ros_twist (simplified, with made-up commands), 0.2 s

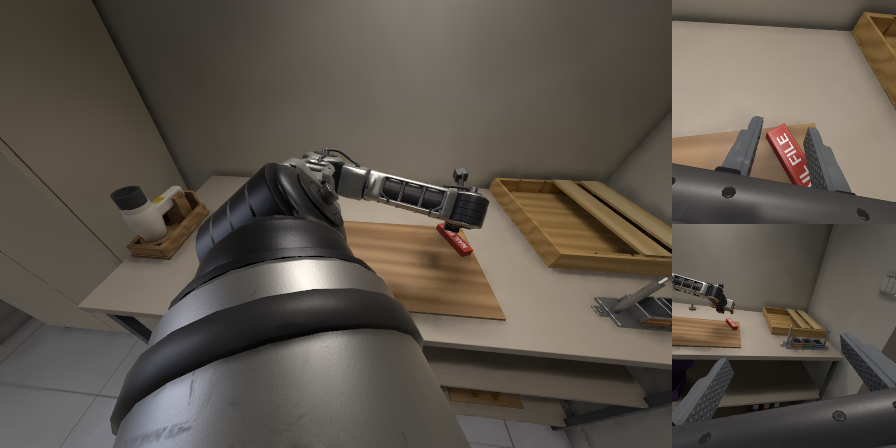R 283 -287 330, 60 80 -7, 74 -52 43, 110. L 491 469 89, 50 61 -62, 77 -63 0, 43. Base. Head 75 41. Camera 62 82 477, 19 73 -66, 97 -26 0

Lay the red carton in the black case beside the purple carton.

right_twist: {linear: {x: 0.000, y: 0.000, z: 0.000}, angular: {x: 0.00, y: 0.00, z: 0.00}}
right_gripper: {position: 0.110}
left_twist: {linear: {x: 0.027, y: -0.013, z: -0.009}, angular: {x: 0.03, y: -0.01, z: 0.74}}
left_gripper: {position: 0.043}
cmd_vel: {linear: {x: 0.000, y: 0.000}, angular: {z: 0.00}}
head: {pan: 0.00, tilt: 0.00}
